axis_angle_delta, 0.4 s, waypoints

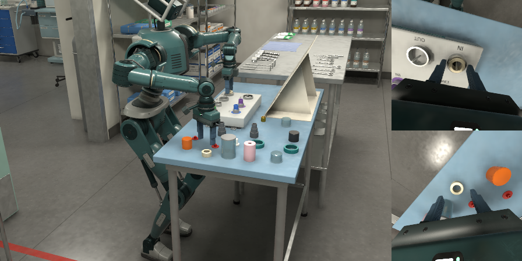R 411 -419 73, 0 0 -100, -87 50 0, 63. L 308 187 83, -1 0 -100, 0 100 0, 49. Base. Camera 945 -1804 728, -36 85 -38, 93 37 -3

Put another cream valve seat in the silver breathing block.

right position: -0.1 0.0 -1.0; rotation: 0.23 -0.97 -0.12 0.1
left position: 6.5 1.2 2.8; rotation: -0.21 -0.80 0.56 0.1; gripper: 4.6
base: 0.0 0.0 0.0
